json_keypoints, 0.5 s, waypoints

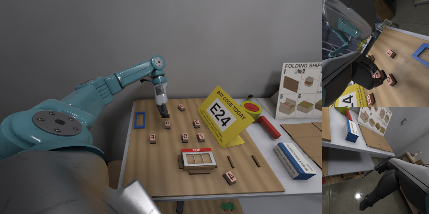R 487 -316 83, 0 0 -100, 100 0 0, 96, tips 15 -12 123, 21 106 124, 4 106 125. L 432 413 110, 21 -15 -97, 60 80 0, 18, tips 15 -29 124, 21 -62 126, 4 -63 125. Base. Head 49 41. Camera 109 64 553, 49 58 -65, 76 -65 0
{"right": {"points": [487.5, -315.7, 203.0, 429.5, -315.9, 83.1, 545.5, -315.9, 83.0], "thumb": [15.0, -12.0, 123.1], "index": [21.2, 105.6, 124.3], "middle": [4.0, 106.3, 125.3]}, "left": {"points": [407.2, 431.8, 226.1, 443.8, 428.7, 110.2, 420.7, 398.1, 110.1], "thumb": [15.2, -29.3, 124.2], "index": [20.7, -62.1, 125.5], "middle": [4.0, -63.2, 124.9]}, "base": [0.0, 0.0, 0.000], "head": [0.863, 0.710]}

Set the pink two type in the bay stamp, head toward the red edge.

{"right": {"points": [487.5, -315.7, 203.1, 429.5, -315.7, 83.1, 545.5, -315.7, 83.1]}, "left": {"points": [413.1, 327.0, 230.6, 428.4, 297.2, 114.8, 404.6, 294.0, 114.9], "thumb": [18.1, -52.9, 116.4], "index": [20.0, -46.1, 119.5], "middle": [4.3, -57.1, 122.8]}, "head": [0.862, 0.710]}
